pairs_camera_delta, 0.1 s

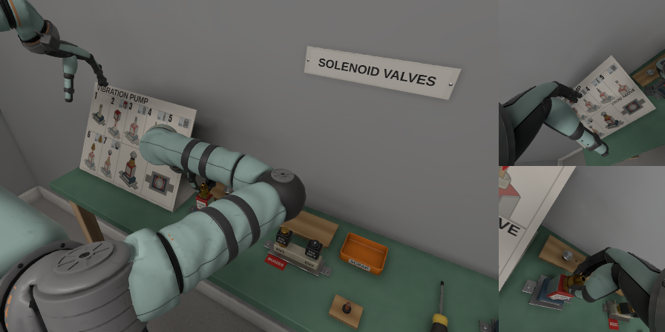R -123 57 798, -1 81 58, 80 -35 50, 16, tips 13 25 104, 20 53 105, 5 54 105. L -357 -169 657, -1 82 58, -34 54 -77, 81, tips 13 10 103, 18 -89 104, 3 -90 105. Base. Camera 617, 1 -81 -58

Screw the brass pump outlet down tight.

R: position x=+0 y=-1 z=+0 rotation rx=-0.2 ry=+0.0 rz=-0.2 grip=-14 thumb thumb_x=+0 thumb_y=+6 thumb_z=-2 index index_x=-1 index_y=-3 index_z=-1 middle middle_x=+0 middle_y=-2 middle_z=-1 | L: position x=+0 y=+0 z=+0 rotation rx=+0.0 ry=+0.0 rz=+0.0 | base forward=+0 left=+0 turn_left=+0.0
